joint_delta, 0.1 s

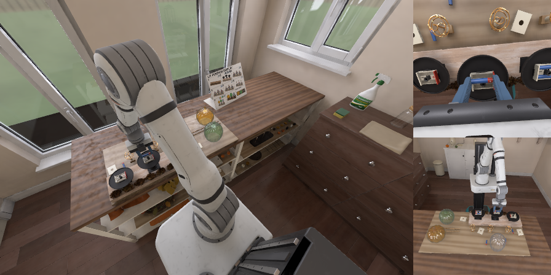R joints -9 28 117 0 35 18, 519 77 166, 1 0 -100, -14 -99 0, 43. Torso joints 543. Base. Head -40 49. Camera -17 100 791, 50 -42 -76, -64 -77 0

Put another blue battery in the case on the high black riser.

R502503500500497498489 B500500500
